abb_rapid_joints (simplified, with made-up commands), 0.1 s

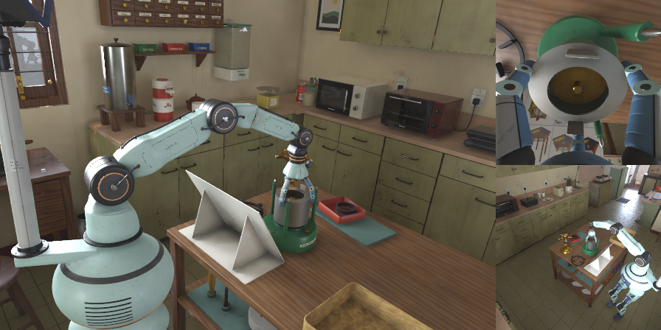R joints 72 59 53 5 67 101, 204 -639 189, -1 1 -100, -100 -9 1, 132, tips 0 -75 148, 63 37 148, -64 38 148. Torso joints 313. Base. Camera -1019 -162 846, 90 -21 -38, -21 -98 5
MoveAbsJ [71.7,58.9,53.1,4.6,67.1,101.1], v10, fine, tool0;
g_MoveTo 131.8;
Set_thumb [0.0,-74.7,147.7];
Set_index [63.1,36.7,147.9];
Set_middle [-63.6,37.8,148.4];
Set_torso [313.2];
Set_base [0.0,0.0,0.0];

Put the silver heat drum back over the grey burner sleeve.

MoveAbsJ [71.7,59.4,53.2,4.6,66.5,101.1], v30, fine, tool0;
g_MoveTo 117.1;
Set_thumb [3.0,-35.7,149.7];
Set_index [11.1,4.7,142.9];
Set_middle [-24.6,12.7,150.4];
Set_base [0.1,0.1,0.0];
